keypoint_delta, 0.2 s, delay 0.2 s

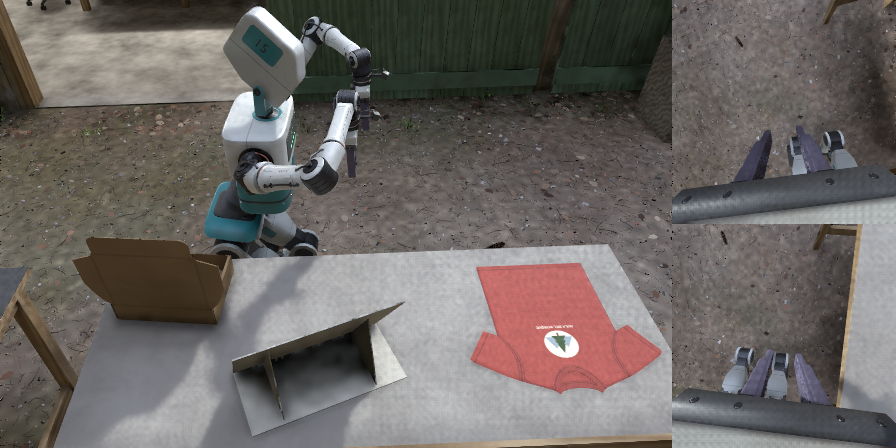R 32 1063 1468, 5 100 -1, -7 0 -100, 39. L 90 1063 1765, 9 100 0, -6 0 -100, 45. Base. Camera 2045, -1 66 75, 100 2 0

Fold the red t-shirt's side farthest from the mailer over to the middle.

R500500500 L500500500 B621500500
